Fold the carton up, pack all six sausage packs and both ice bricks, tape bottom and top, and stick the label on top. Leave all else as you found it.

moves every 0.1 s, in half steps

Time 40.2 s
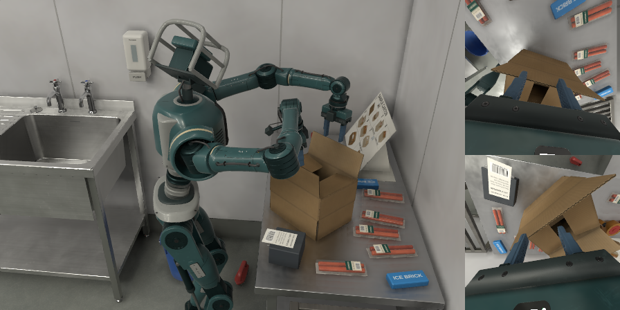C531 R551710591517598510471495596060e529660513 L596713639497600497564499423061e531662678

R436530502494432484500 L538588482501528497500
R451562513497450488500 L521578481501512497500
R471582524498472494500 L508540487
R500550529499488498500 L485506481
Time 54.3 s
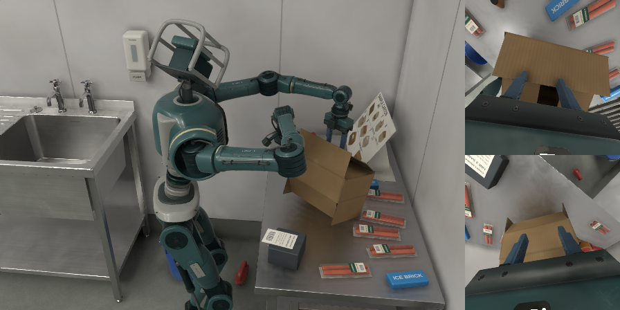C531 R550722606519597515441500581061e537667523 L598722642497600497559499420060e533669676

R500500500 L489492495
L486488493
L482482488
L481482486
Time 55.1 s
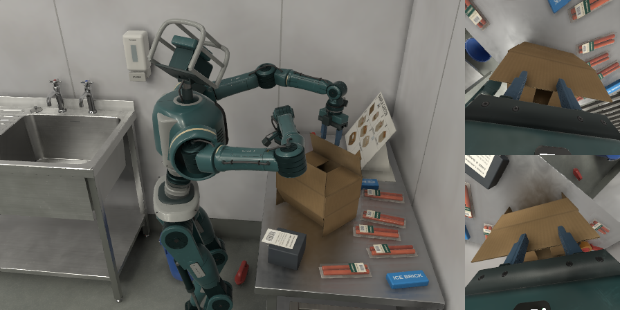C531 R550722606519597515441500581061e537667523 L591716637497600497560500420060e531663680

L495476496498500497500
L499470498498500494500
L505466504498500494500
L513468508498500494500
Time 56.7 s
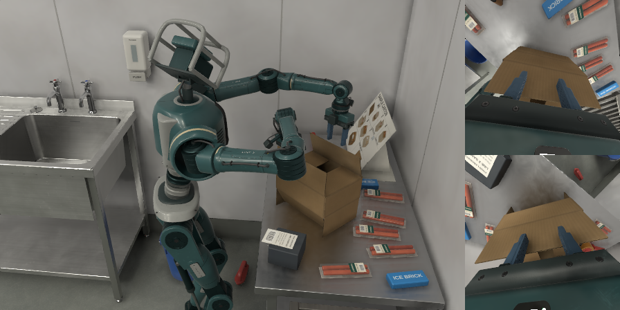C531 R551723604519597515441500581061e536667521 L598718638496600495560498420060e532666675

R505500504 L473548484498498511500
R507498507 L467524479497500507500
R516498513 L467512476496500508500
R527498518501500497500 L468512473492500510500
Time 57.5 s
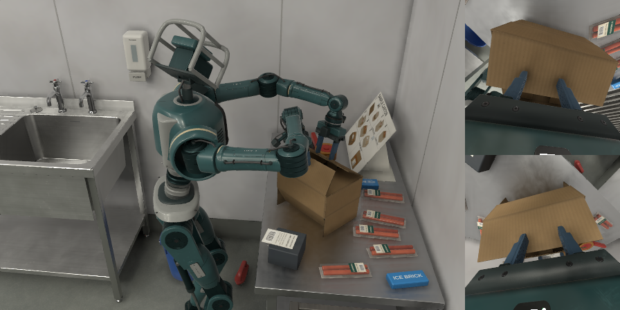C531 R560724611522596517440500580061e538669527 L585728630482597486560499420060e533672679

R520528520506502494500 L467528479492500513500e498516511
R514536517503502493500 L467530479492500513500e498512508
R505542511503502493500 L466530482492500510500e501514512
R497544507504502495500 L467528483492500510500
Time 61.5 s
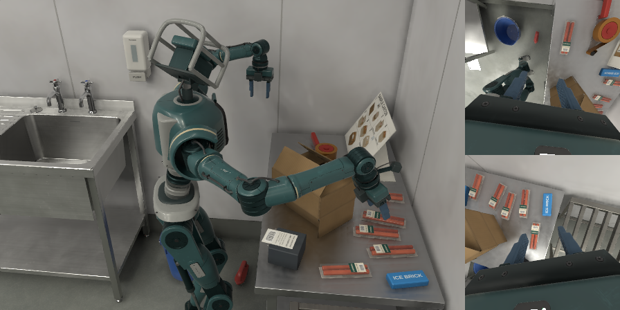C531 R603707512539591515535501406061e509673490 L525696706500600500596500471060e466668744

L500500500
R501500502499500498500
R500500500
hold
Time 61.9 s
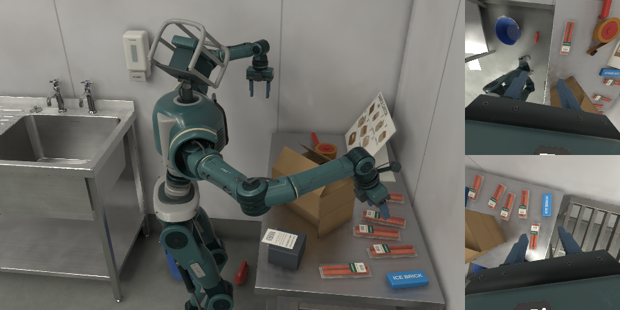C531 R603707512540590515535500406061e509673490 L525696706500600500596500471060e466668744

R500500500
B501500504
B502501511
B503501520
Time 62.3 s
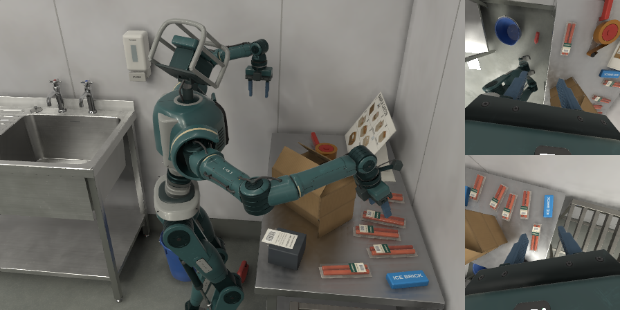C531 R604707515540590516536500407061e511673490 L524696707500600500596500472060e465668745

B503502528
B504503536
B506503544
B507503551
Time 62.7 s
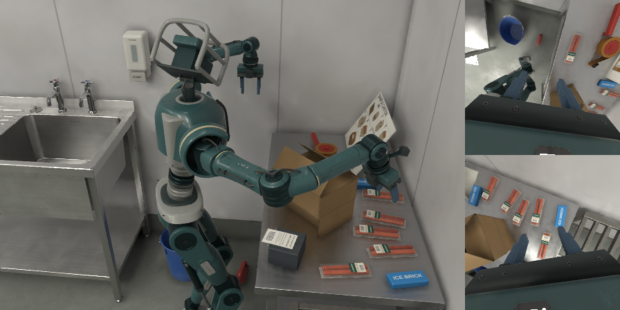C531 R617707536538590520547500412061e525673499 L514696717500600500599500484060e453668747

B508504557
B509505562
B509505568
B509505573
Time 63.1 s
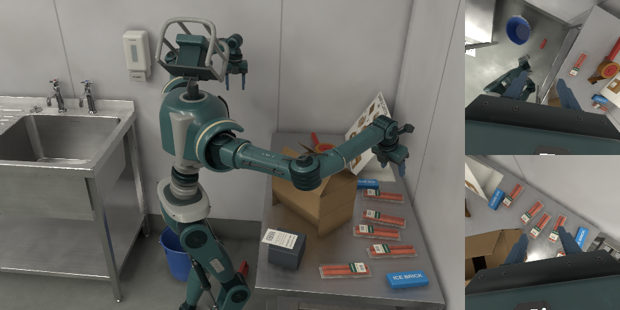C531 R630707567534590526561500421061e547673517 L498696728500600500600500501060e431668748

B510506577
B511506579
B511506582
B511506583
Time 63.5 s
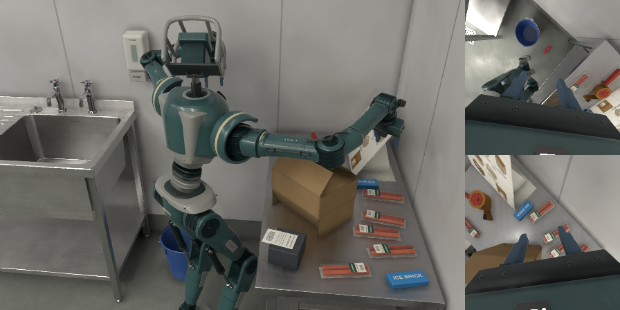C531 R640707620525591534580500440061e570673546 L470696740500600500596500527060e403668743

B511507584
B511507584
B511506583
B511506580
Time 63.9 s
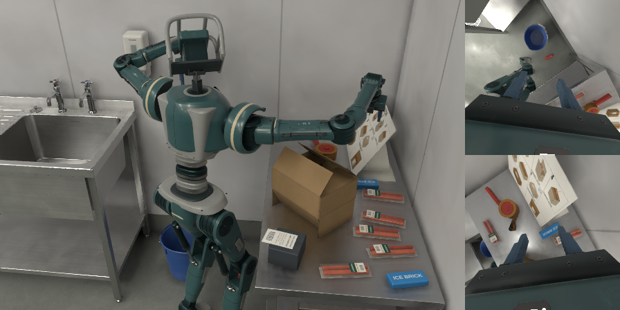C531 R637707664517591539591500459061e587673581 L445696745501600500588500548060e376668731

B511506578
B510505575
B509505570
B508505565
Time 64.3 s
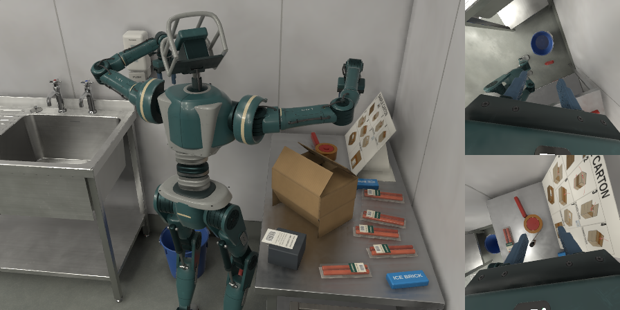C531 R624707708508591542598500480061e594673616 L419696744501600500575500566060e355668714

B508505559
B507504553
B507503546
B506502540
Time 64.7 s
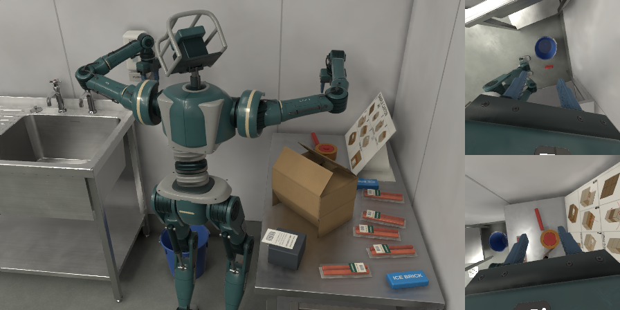C531 R607707739501590543600500498061e594673641 L399696738501600500562500578060e342668700

B504502532
B503502524
B502501515
B501500507
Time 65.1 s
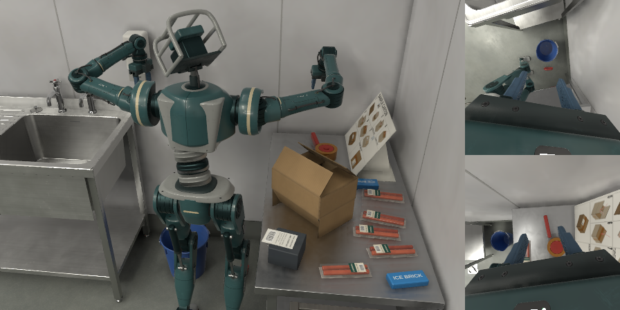C531 R600707750498590543600500504061e593673653 L392696736501600500557500582060e337668692

hold
hold
L500500500
hold
hold
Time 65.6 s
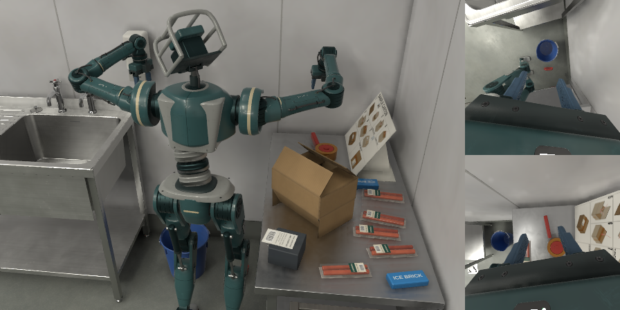C531 R600707750498590543600500504061e593673653 L392696736501600500557500582060e337668692

hold
R502528496
R507562493500502500500
R512598489
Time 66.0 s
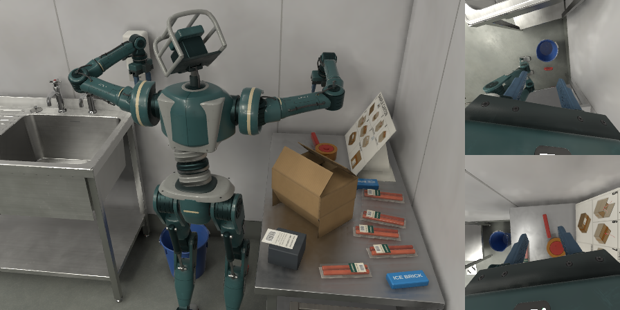C531 R601716749498590543600500503061e593675652 L392696736501600500557500582060e337668692

R514622486500504500500
R515634483500504500500
R515636483500504500500
R514636486500504500500
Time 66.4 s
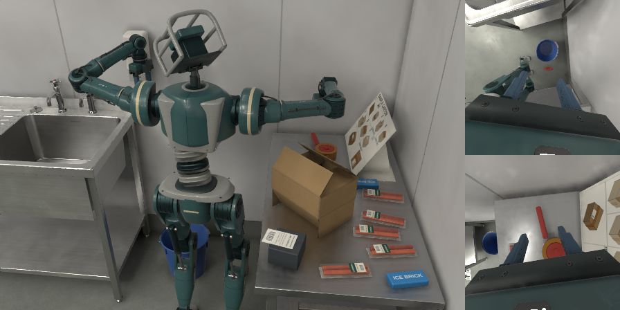C531 R604744745500591542600500501061e594683648 L392696736501600500557500582060e337668692

R514632486500504500500e497528507
R511608488
R509576489502502499500
R504540492
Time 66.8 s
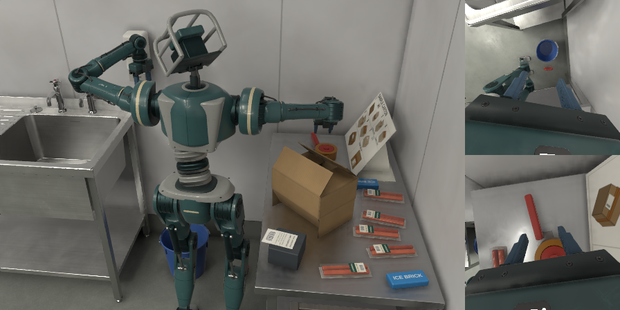C531 R606765742501590543600500499061e593689650 L392696736501600500557500582060e337668692

hold
hold
hold
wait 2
R493512507
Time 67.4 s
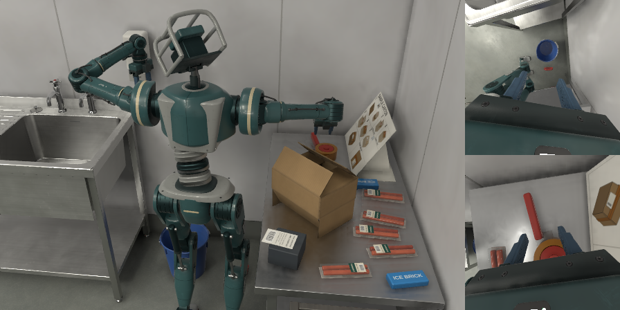C531 R606766742501590543600500499061e593689650 L392696736501600500557500582060e337668692

R486528514498496501500
R477544520498494501500
R476556521500494500500
R481566515499496498500
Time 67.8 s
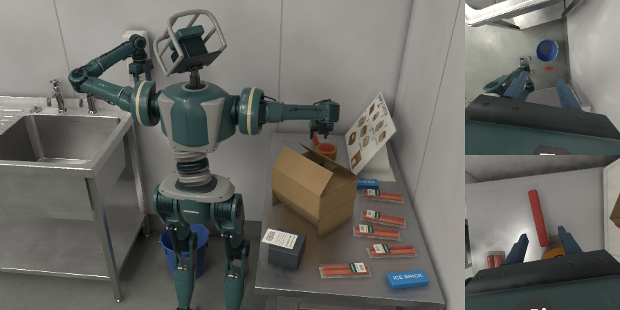C531 R601776746499591542600500503061e591693655 L392696736501600500557500582060e337668692

R490566507
R497554502
R500540500
R500526500
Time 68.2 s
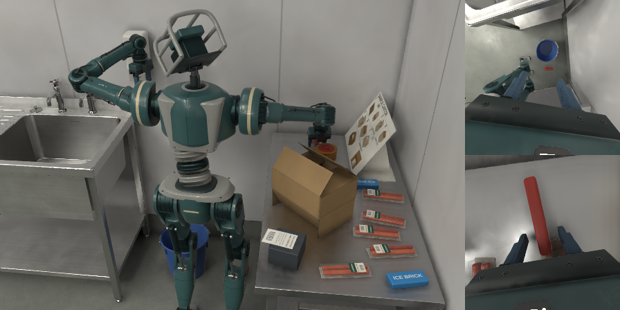C531 R601787747499591542600500503061e589699660 L392696736500600500557500582060e337668692

R502516499
hold
R500502500
R500500500500500500460
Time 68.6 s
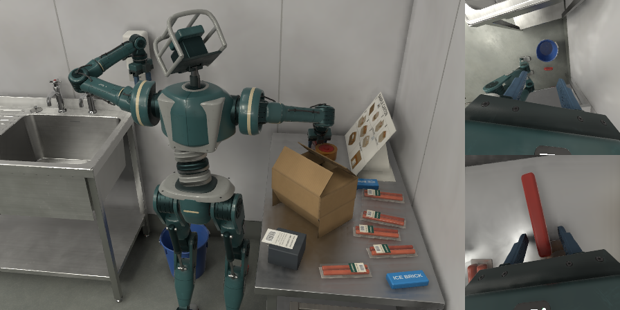C531 R601788747499591542600500503061e588700660 L392696736500600500557500582060e337668692

R500500500500500500460
R500500500500500500460
R500500500500500500460
R500500500500500500460
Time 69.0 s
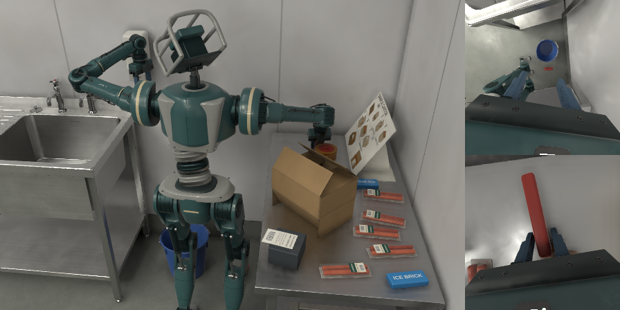C531 R601788747499591542600500503029e588700660 L392696736500600500557500582060e337668692

R500500500500500500466
hold
hold
hold
hold
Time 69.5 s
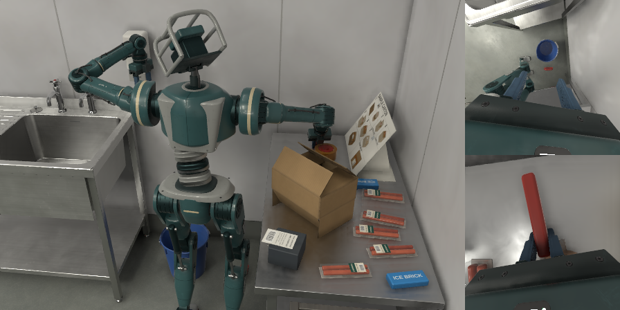C531 R601788747499591542600500503022e588700660 L392696736500600500557500582060e337668692

R500474500
R500444500
R503404501
R499380498
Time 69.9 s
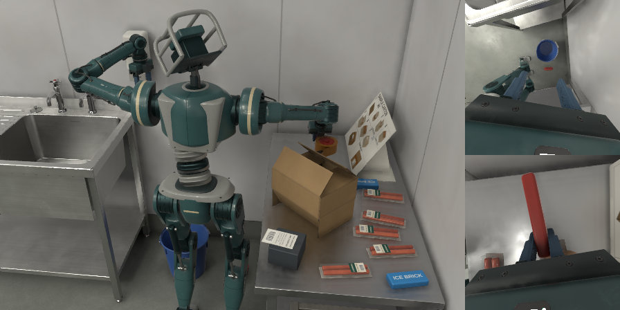C531 R601774747499591542600500503022e591695657 L392696736500600500557500582060e337668692

R500368500
R500370500e512450475
R500370500
R499370498
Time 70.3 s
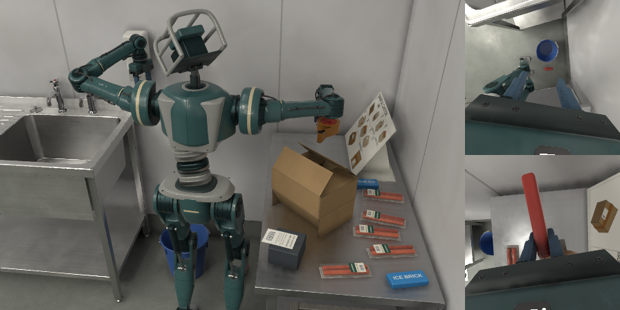C531 R601750747499591542600500503022e594685650 L392696736500600500557500582060e337667692

R499370498
R500370500
R500370500
R500374500
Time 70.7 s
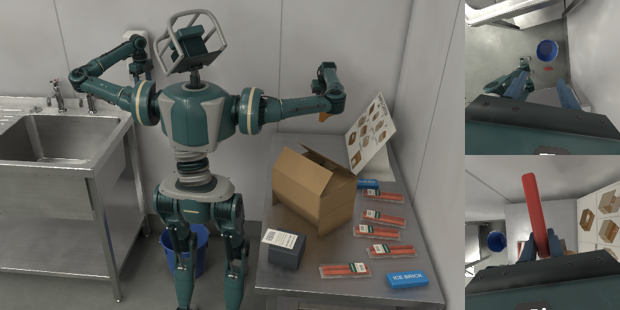C531 R601720747499591542600500503022e594678649 L392696736500600500557500582060e337667692

R497394499498498501500
R497424499
R500460500
R500486500
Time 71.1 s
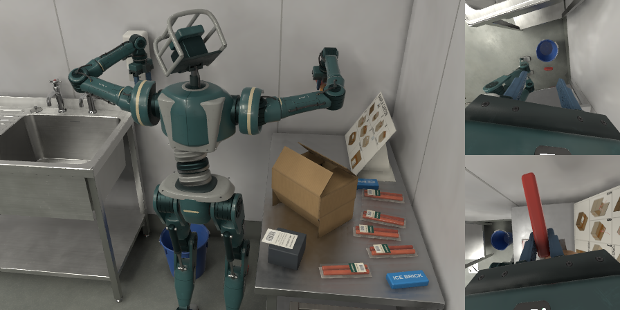C531 R601707747498591542600500504022e593674651 L392696736500600500557500582060e337667692

hold
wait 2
B500500495
B499501486
B498501476
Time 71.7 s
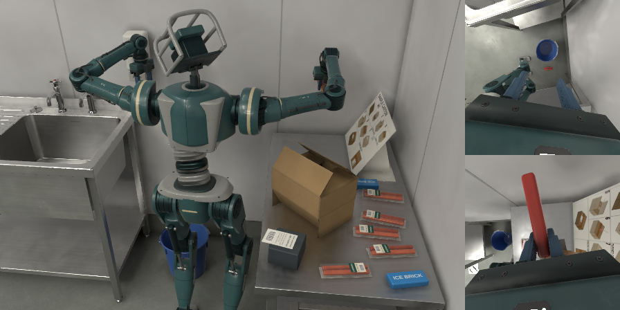C531 R602707746499591542600500503022e594674649 L393696736501600500558500581060e338667694

R501496497 B497502467
R501496497497500499500 B496503458
B496503450
B496503443
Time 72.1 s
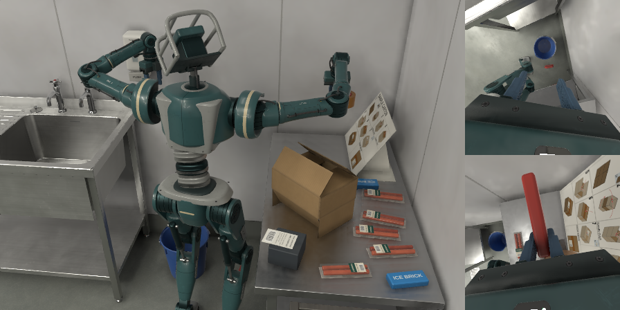C531 R613707725504591542599500490022e593674632 L405696743500600500568500573060e345667707

B495504436
B494505430
B494505425
B494505421
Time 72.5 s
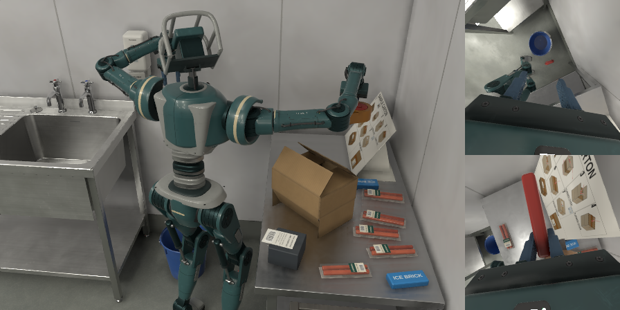C531 R627707690512591540595500470022e587674603 L426696750500600500581500558060e360667727

B494505419
R500498500497500499500 B494505418
B494505418
B494505419
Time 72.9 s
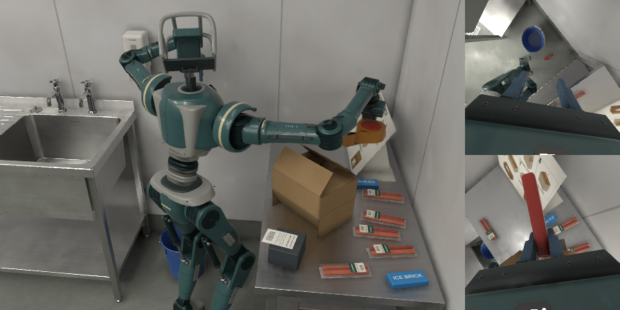C531 R633707646522591536585500448022e573674571 L453696752500600500593500537060e383667746

B494505421
B494504425
B495504430
B495504436
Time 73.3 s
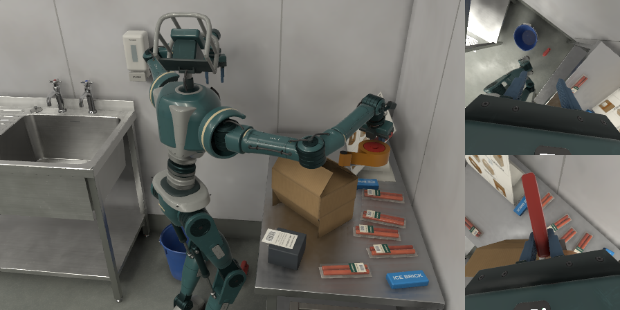C531 R628707605529591530571500430022e553674545 L477696749500600500599500515060e407667759

B495504442
B496503449
B497502458
B498502467
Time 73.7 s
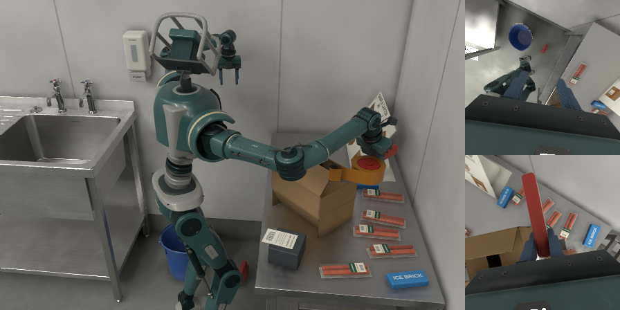C531 R620707577534591525559500420022e537674530 L493696743500600500600500499060e425667764

R498498501 B498501476
B499501486
hold
B500500499
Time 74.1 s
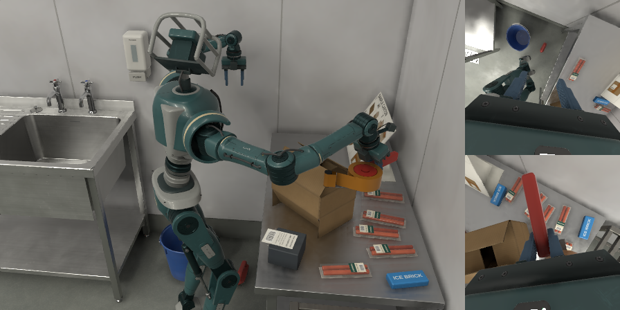C531 R616707569535591523555500417022e531674526 L497696741500600500600500494060e431667765

B500500498
B499500495
B499500494
B499500493
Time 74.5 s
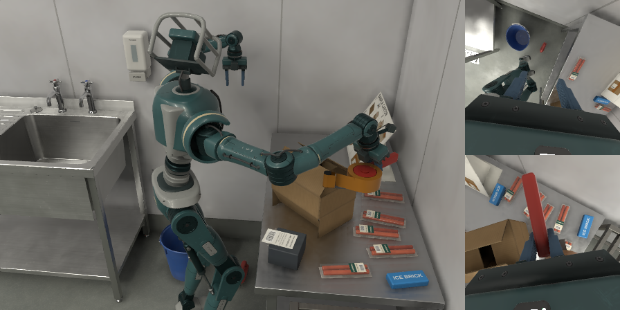C531 R616707568535591523555500416022e530674525 L498696741500600500600500494060e432667765

B500501492
B499501490
B499501488
B499501487
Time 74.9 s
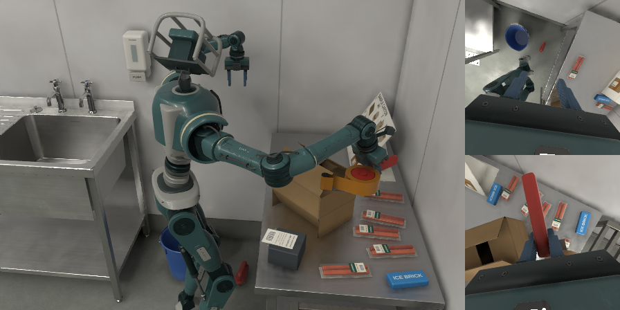C531 R613707563536591522552500415022e526674523 L501696739500600500600500490060e436667766

B499501487
B499501486
B499500485
B499500484
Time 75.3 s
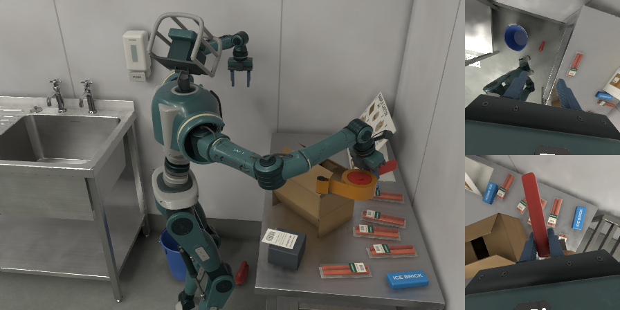C531 R610707557536591521549500413022e521674520 L505696737500600500599500487060e441667766

B498501483
B498502482
B499501482
B499501483
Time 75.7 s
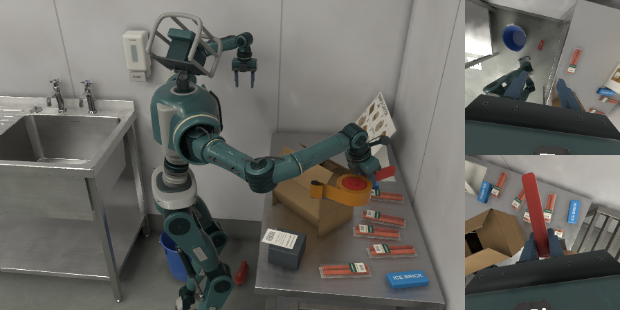C531 R605707548538591518544500410022e515674516 L510696734500600500598500481060e448667767

B499501483
B498501482
B498501482
B499501482
